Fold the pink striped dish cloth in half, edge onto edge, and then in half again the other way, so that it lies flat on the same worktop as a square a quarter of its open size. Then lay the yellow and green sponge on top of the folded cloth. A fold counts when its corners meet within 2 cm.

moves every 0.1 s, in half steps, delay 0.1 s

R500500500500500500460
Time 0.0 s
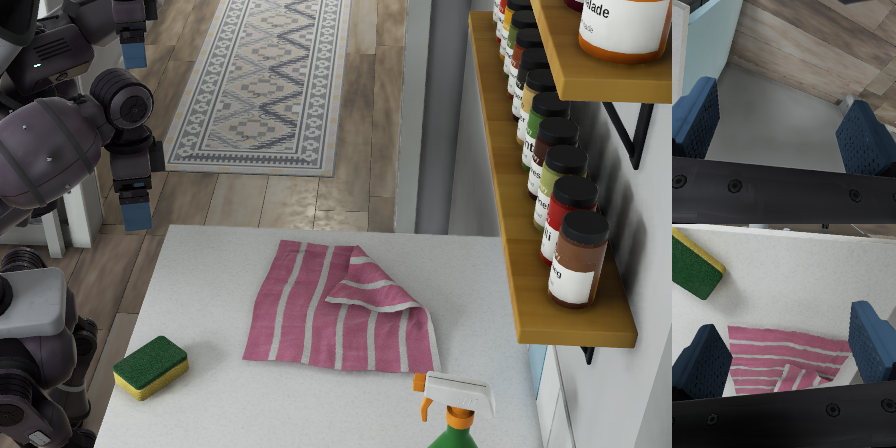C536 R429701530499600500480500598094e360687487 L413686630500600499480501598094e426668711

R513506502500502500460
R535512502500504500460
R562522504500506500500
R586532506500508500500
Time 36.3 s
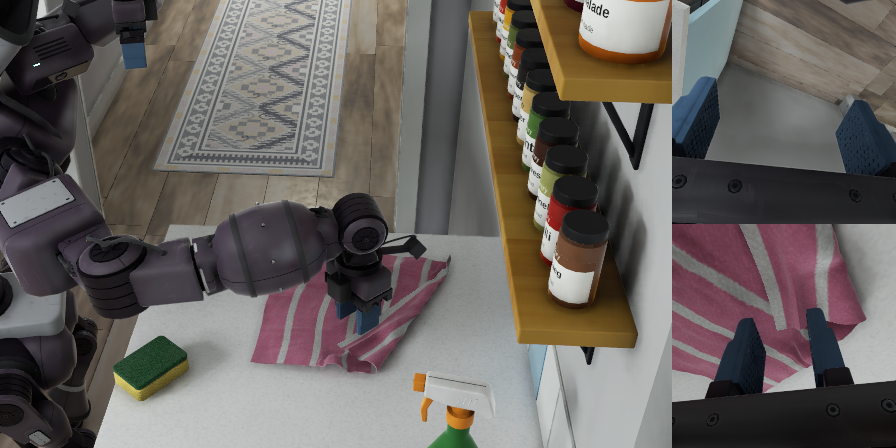C536 R511742511500600500563500423035e426709499 L413686630500600499480501598094e426668710

R506530489499504499500
R506526492
R504520493499502499500
R503514494
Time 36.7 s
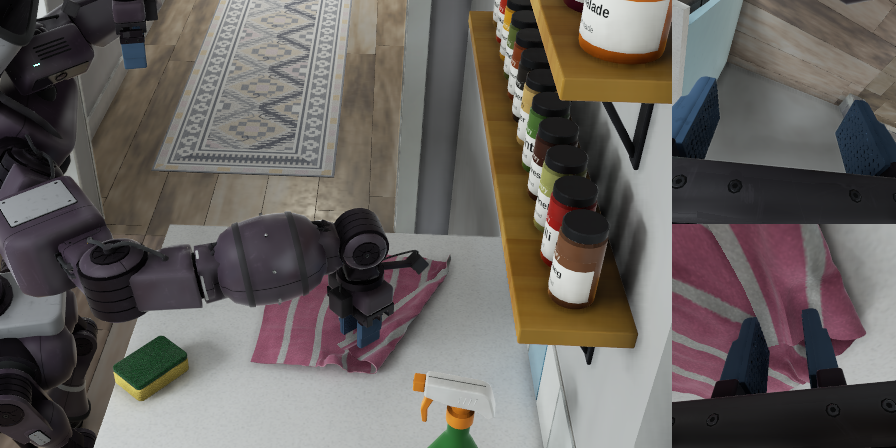C536 R512748509501600499562499421029e426710499 L413686630500600499480501598094e426668711

R503510497
R500508500
R500506500
hold
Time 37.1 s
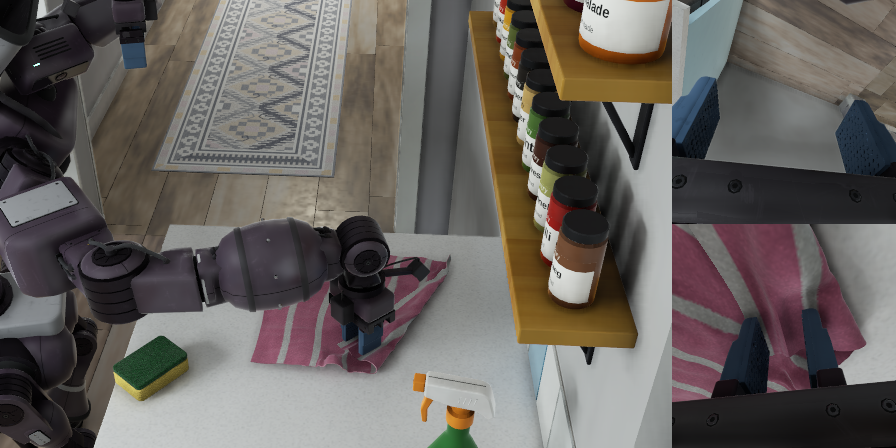C536 R513750508501600498561498421029e426711499 L413686630500600499480501598094e426668710

R500502500
R500504500
R500504500
R499504501500500500492
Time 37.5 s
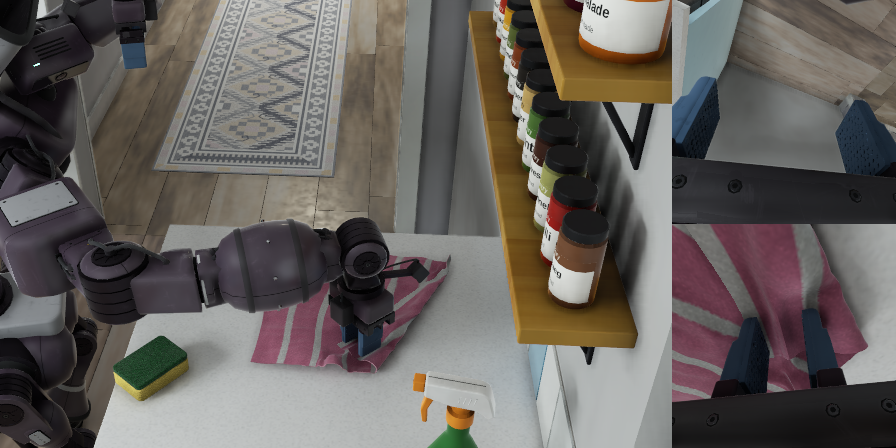C536 R513751508501600498561498421029e425711499 L413686630500600499480501598094e426668710

R497502503
R496502504500500500490
R496502507
R496504507500500500485
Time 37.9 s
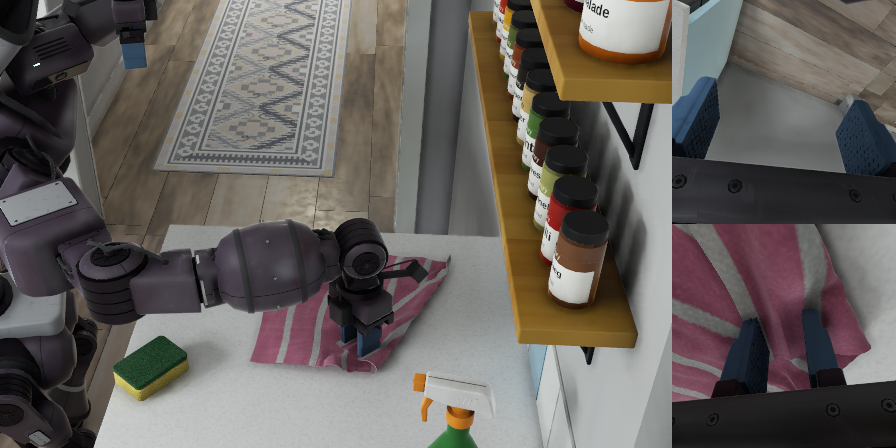C536 R512751509501600498561498421023e425711498 L413686630500600499480501598094e426668710

R496504507
R497502506500500500495
R497504506
R497504506
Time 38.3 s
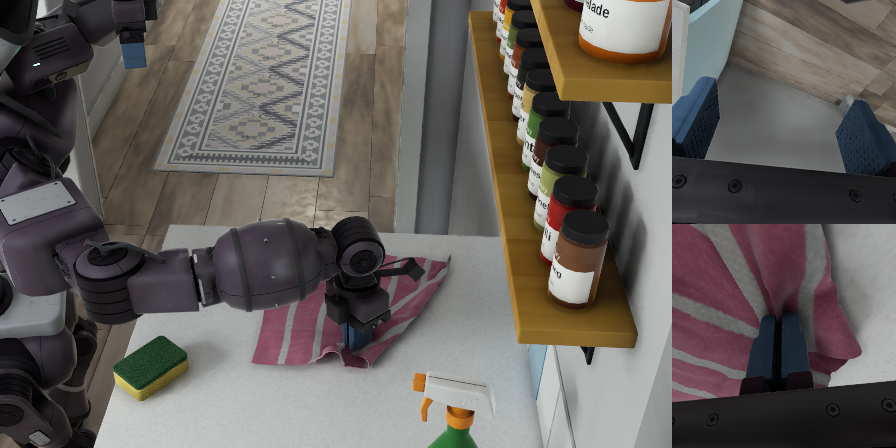C536 R511752510501600498561498421002e424711498 L413686630500600499480501598094e426668710

hold
hold
hold
R503486497
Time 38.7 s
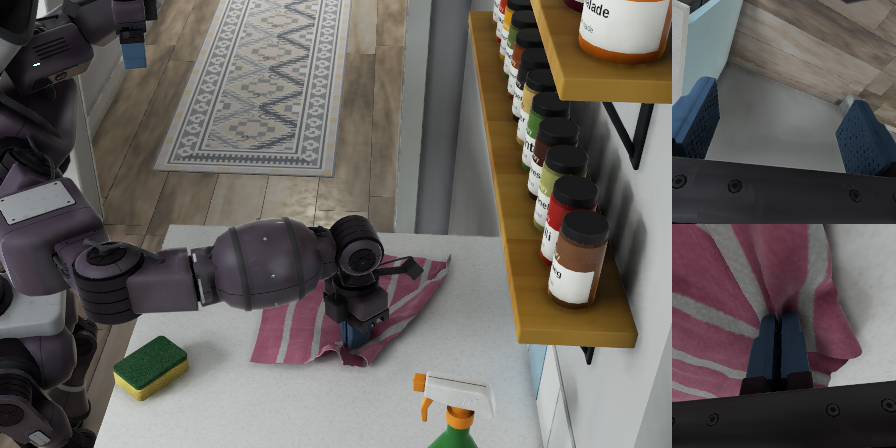C536 R511752511501600498561498421002e424710498 L413686630500600499480501598094e426668711

R503472494
R504466493
R503472494
R501484499
